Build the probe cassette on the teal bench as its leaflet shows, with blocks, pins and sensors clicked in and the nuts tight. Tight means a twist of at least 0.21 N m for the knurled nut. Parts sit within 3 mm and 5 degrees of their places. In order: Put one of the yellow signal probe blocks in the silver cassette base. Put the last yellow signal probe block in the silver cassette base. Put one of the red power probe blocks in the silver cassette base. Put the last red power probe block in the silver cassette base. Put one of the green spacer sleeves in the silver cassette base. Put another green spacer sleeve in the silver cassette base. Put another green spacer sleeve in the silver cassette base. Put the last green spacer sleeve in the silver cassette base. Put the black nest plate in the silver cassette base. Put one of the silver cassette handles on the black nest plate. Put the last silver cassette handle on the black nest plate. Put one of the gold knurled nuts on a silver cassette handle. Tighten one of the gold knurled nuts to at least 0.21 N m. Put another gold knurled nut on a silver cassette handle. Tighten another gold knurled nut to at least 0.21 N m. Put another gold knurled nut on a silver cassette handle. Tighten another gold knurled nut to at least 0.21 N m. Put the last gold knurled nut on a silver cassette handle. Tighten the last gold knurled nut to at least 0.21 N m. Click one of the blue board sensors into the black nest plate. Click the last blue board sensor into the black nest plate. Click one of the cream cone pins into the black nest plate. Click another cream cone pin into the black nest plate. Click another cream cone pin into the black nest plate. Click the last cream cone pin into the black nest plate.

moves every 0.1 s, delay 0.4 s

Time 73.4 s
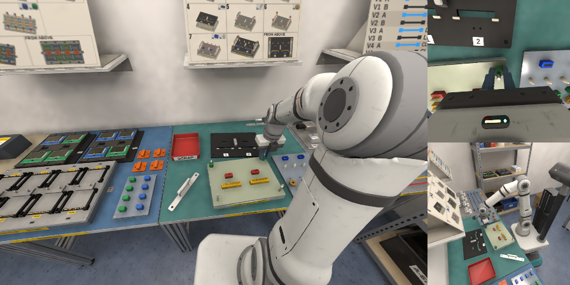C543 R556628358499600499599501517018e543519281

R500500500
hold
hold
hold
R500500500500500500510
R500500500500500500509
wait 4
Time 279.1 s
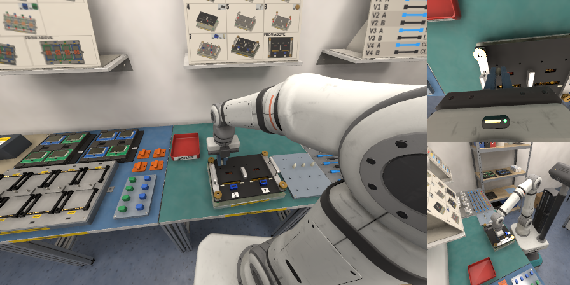C543 R507617340500600499599500516011e538517264

hold
R500501500
R500503500
R500505500
R500506500
R500506500
R500505500
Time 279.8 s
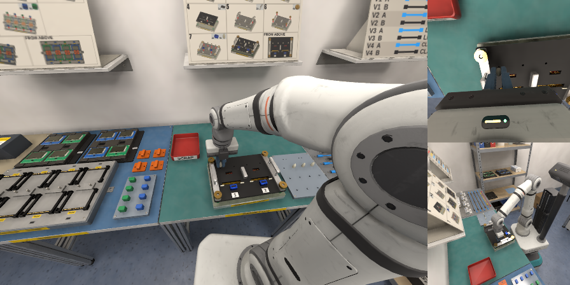C543 R506619340500600499599500516011e537517265

R500505500
R500505500
R500506500
R500506500
R500507500
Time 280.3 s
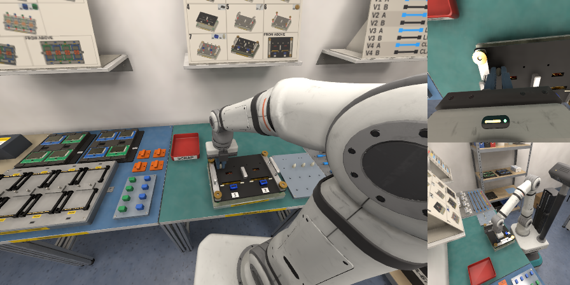C543 R506622340500600500599500516011e537517266

R500507500
hold
hold
R500503500
R500501500
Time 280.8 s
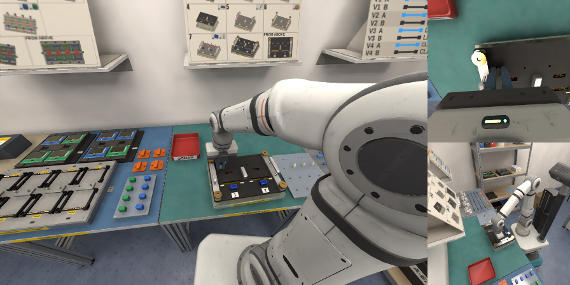C543 R506623340500600499599500516011e537517267

R500500500
R500498500
hold
R500498500501500500500
hold
hold
R500500500
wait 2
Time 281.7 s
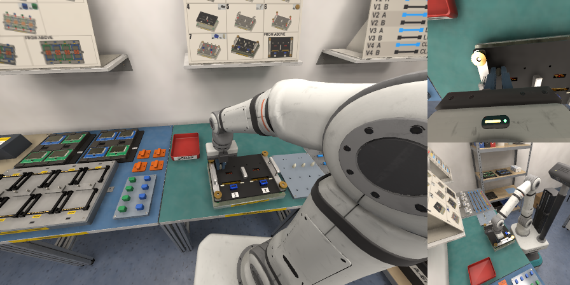C543 R506623340500600500599500516011e537517267

hold
R500500500500500500510
R500500500500500500508
hold
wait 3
R500492500
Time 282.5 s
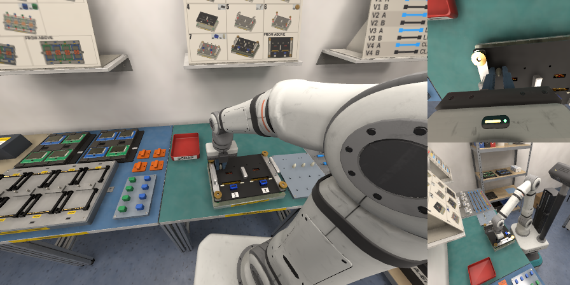C543 R506623340500600500599500516019e537517267

R501483500
R503473500
R508468501
R521471503
R534479504500500500505
R545490505
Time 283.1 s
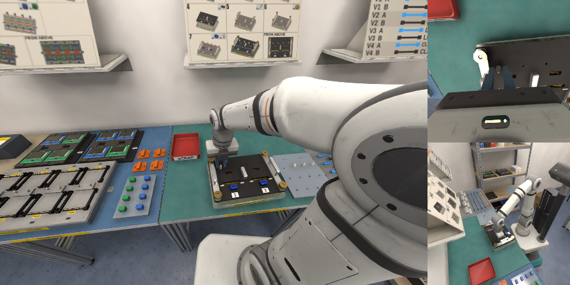C543 R506619340500600500599500516019e538517265

R552498506
R556502506
R557503506
R556503506
R556503507
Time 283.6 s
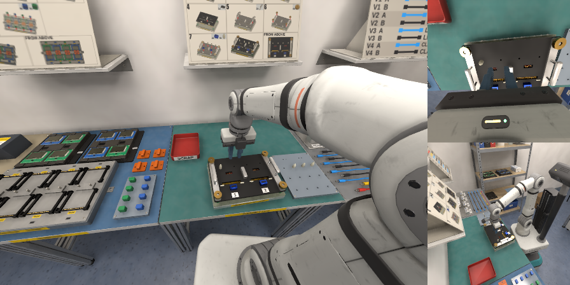C543 R519608342499600500599501517024e540517257

R557503507
R557503506
R557503506
R556504506
R555508506499500499500
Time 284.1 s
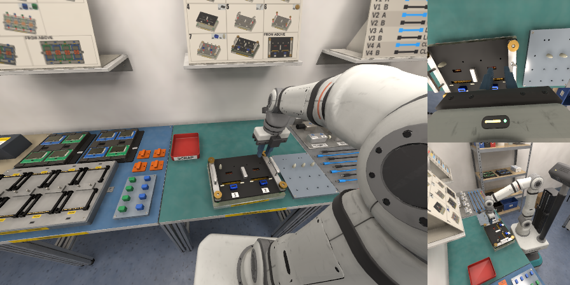C543 R551609346499600500599501517024e539517259

R552514505
R542522504
R531527503
R518528502
R510525501
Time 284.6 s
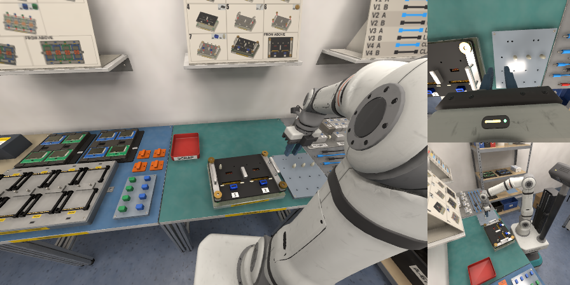C543 R580611349498600500599502517024e543518270

R503518501
R501512501
R500506500
hold
hold
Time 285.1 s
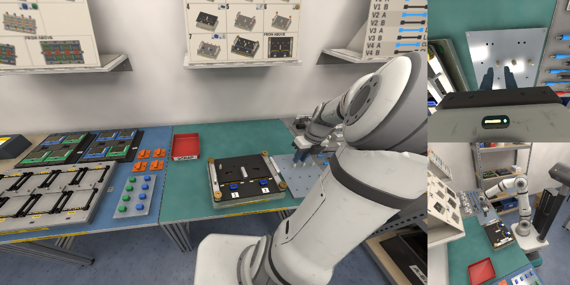C543 R591624350499600499599501517024e551520281

hold
R498505501
R496510501
R497514501
R499515500
R499513500
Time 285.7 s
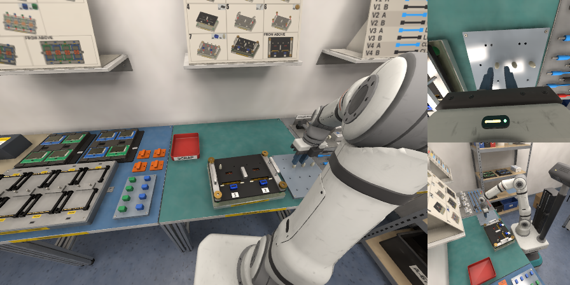C543 R591626350499600499599501517024e552520282

R499508500
R500503500
hold
hold
R500500500500500500476
